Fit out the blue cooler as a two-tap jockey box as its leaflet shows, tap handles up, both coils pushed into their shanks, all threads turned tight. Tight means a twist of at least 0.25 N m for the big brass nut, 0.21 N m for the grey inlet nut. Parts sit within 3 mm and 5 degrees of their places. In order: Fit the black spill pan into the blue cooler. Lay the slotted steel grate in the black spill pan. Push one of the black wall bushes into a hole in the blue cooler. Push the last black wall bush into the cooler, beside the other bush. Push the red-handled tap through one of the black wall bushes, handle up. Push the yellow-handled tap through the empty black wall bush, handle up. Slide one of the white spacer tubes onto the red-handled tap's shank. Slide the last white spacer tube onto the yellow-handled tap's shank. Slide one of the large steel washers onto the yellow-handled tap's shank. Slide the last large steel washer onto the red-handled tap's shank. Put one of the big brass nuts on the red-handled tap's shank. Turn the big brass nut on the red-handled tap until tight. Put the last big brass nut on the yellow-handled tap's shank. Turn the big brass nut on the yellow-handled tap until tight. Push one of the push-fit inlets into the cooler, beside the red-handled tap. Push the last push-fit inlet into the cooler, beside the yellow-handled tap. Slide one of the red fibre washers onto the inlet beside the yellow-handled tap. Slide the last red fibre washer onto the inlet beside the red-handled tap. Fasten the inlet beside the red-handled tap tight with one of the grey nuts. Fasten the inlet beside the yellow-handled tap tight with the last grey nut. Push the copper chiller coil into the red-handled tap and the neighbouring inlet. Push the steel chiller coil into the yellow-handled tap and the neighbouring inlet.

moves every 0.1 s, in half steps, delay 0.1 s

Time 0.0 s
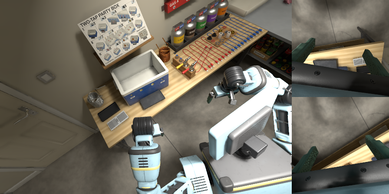C562 R575690332500600500402500482110e642671324 L476683282501600500402501482110e481657211

hold
R500496500 L500496500
R501488498e500488496 L501490498e488498501
R501478498e501476494 L501480498e479492502
R499470497e501468494 L499470497e479482502
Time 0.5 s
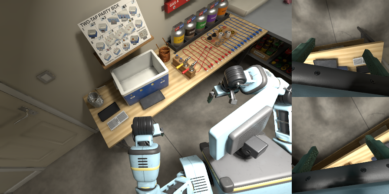C562 R575686332500600500402500482110e642668323 L476679282501600500402501482110e479656212

R500462500e500462491 L498460499e484472501
R500454500502500501500e499456488 L500454500e489466504
R500446500e495454487 L503446499500500500500e493464506
R500450500e494456489 L500450500e494464504
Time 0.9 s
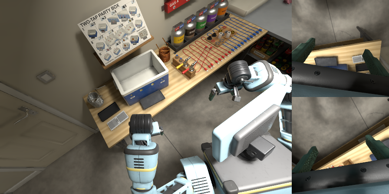C562 R575677332500600500402500482110e642659320 L476670282501600500402501482110e477649213

R500458500e498458490 L500458500e496464500
R500460500e500458491 L500460500e496464500
R500458500e498458490 L500458500502500501500e496464500
R501458498e497460492 L500460500e496464498
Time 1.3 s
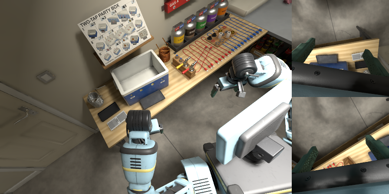C562 R575668332500600500402500482110e641650318 L476661282500600501402501482110e476641213

R501460498e499460493 L500462500e496464498
R500458500e498458490 L500460500e497460501
R500458500e498458490 L501458498e498460499
R500460500e499460493 L501460498e498460499
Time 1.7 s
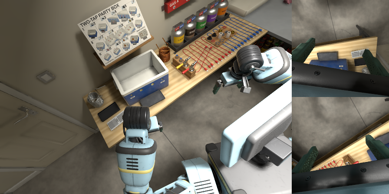C562 R575657331500600500402500482110e641641316 L476651281500600501402501482110e475633213

R500460500e499458493 L500460500e496460498
R501456498e498456490 L500456500e498458499
R499458497502500501500e500456491 L501458498e499458497
R501458498e500458491 L501458498e498458495
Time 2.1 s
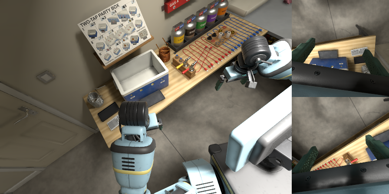C562 R575648331500600501402500482110e641632314 L476642281500600501402501482110e475624213

R501454498e496456489 L500456500e500454496
R500456500e497456488 L500458500e498454495
R500460500e497456488 L500460500502500501500e499454493
R500460500e498458486 L500460500e499454493
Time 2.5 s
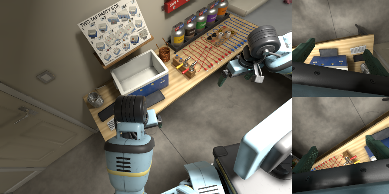C562 R575640331500600501402500482110e640622312 L476633281500600502402501482110e475614212

R500458500e494458484 L500458500e500452496
R499462502e495460482 L500460500e499452497
R499472502e495464482 L498470504498500499500e499454497
R500482504498500499500e497470483 L499482506e498460499
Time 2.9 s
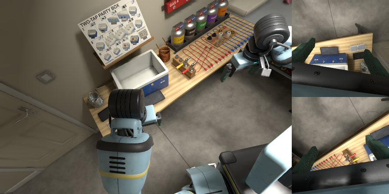C562 R575631331500600501402500482110e639614308 L476625281500600501402501482110e475604211

R498494508e496484489 L498492508498500499500e497476503
R498504508498500499500 L499500506e496494509
R500506504 L498502504498500499500
hold
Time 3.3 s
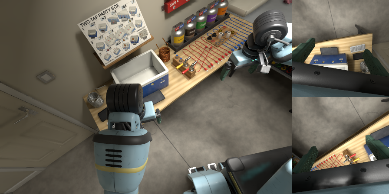C562 R575633333500600499402500482110e638613308 L476625283501600499402501482110e474601213

L502494496
hold
hold
L494504499
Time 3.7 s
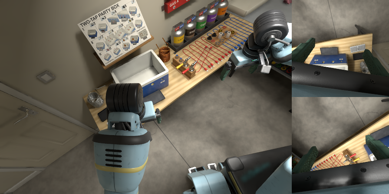C562 R575632332500600500402500482110e639612307 L476625282501600500402501482110e474601212

L484512497501496503500
L474524495501492503500
L462536491501490503500e473528488
L451548491502488505500e465538486
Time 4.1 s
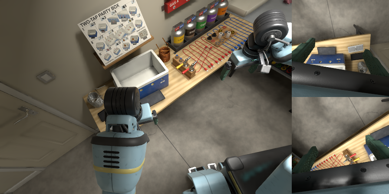C562 R575632332500600500402500482110e639612307 L471630281499600500403499478110e471604211

L443562494501486507500e459548484
L441574495501484507500e457556485
L443584496503484508500e454566486
L447594500505486509500e453576487
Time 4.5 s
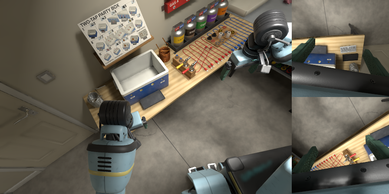C562 R575632332500600500402500482110e639612307 L459646281494600501406495467110e461616208

L454602505505488509500e456582491
L463606514507490510500e458588496
L477608522510494511500e462594502
L492602532513496510500e466596507
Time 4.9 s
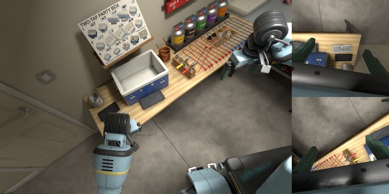C562 R575632332500600500402500482110e639612307 L451671284486599507409490460110e452635207

L507598538516498509500e472598514
L519588546518502508500e477600520
L531580552521504507500e485594528
L543568555522504506500e492590527
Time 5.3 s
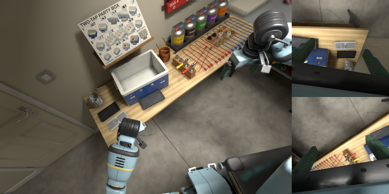C562 R575632332500600500402500482110e639612307 L455688293481596519409490459110e447656211

L550554554523506504500e496580529
L554542551523508502500e501572531
L554526546523508502500e504558526
L552524539520506500500e505552528
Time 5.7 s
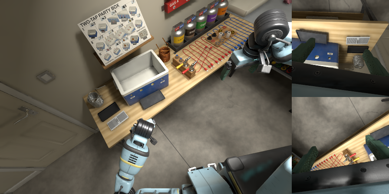C562 R575632332500600500402500482110e639612307 L467698304481591536407495463110e447672218

L544512533518506499500e505540522
L535508525513504500500e505530518
L523502517509502500500e502518510
L512502508504502500500e502508505
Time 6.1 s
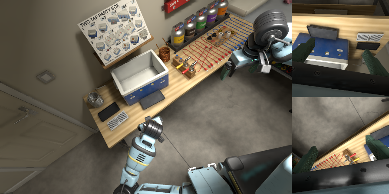C562 R575631332500600500402500482110e639612307 L475699310482587546406500465110e448679222

Le500504500
hold
hold
hold
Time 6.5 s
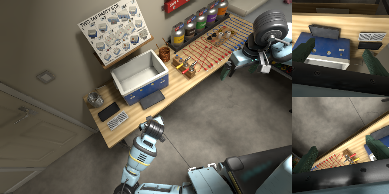C562 R575632332500600500402500482110e639612307 L475699310483587547406500466110e448680222

R525516507504508502496e540492503
R553534513509516504488e588484501 Le499498497
R581546520512524508500e622482494
R600558522514528508493e631498496
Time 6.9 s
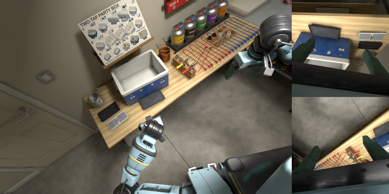C562 R588640335497600507400498496092e654610307 L475700310483587547406500466110e448679222

R605554520516530509500e634510491
R604558519516530509492e627524488
R603560521514530508500e618532483
R605556521516530507493
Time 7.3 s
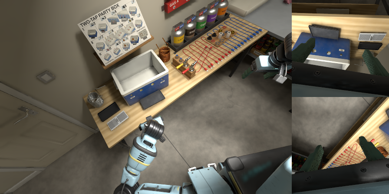C562 R608652339494598518402491515083e682614305 L475700310483587547406500466110e448680222

R605554520516530507500
R605562520514532508493
R605558520516532509500
R607558520516530507492e590554453
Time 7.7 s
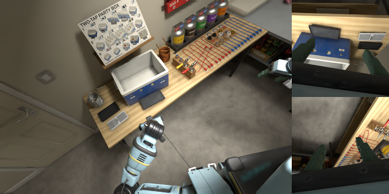C562 R634665343493594533410480538063e705625297 L475699310483587547406500466110e448679222

R607558520515530507500
R607556520516530507493
R607560520516530507500
R604556519515530507496
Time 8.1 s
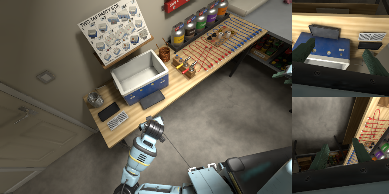C562 R654676347496590544420471553054e722640286 L475699310483587547406500466110e448679222

R586546515511526505500
R561532510509518504500
R531516505
R510506502502502501500
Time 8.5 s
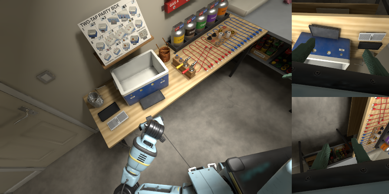C562 R668684349499587550429465561050e729649277 L475699310482587547406500466110e448679222

hold
hold
hold
B501502500
B502505501
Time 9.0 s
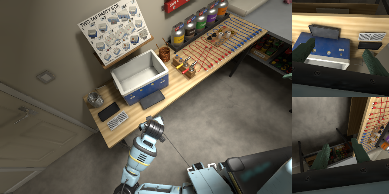C562 R668684350499587550429464561050e729650277 L475699310482587547406500466110e448679222

B503508502
B505511502
B507514503
B508518504
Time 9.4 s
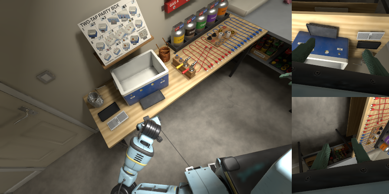C562 R661684352499587550429464560050e724650279 L469699310482587547406500465110e443679222

R497500501 B509521504
B510523504
B512526505
B513528506
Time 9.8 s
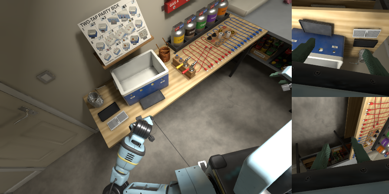C562 R648684355498587550428464559050e712649284 L456699311481587546407500463110e433679223

B514531506
B514533507
B515534507
B516535507
